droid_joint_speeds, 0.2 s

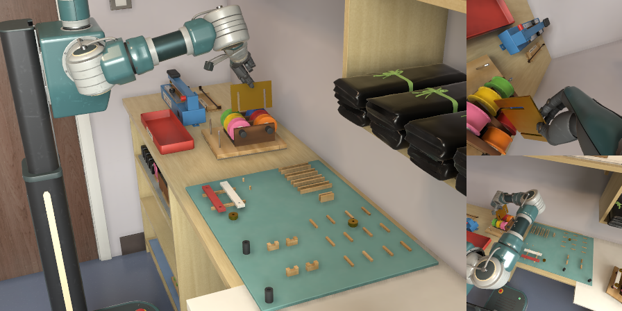R joints 103 6 -114 84 77 -28 -5, 596 195 208, 50 -3 -87, 4 100 -1, 0, tips 15 39 123, 22 53 125, 5 52 125, -10 43 56, -22 42 51. Torso joints 710. Base. Camera -57 -1569 833, 28 86 -43, 94 -33 -4

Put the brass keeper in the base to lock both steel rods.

[-0.20, -0.59, 0.23, -0.59, 0.04, -0.23, -0.04, 1.00, 0.000, 0.000, 0.000, 0.000, 0.000, 0.000, 0.000, 0.000, 0.000, 0.000, 0.000, 0.000, 0.000, 0.000, 0.000, 0.001, 0.000, 0.000, 0.00]
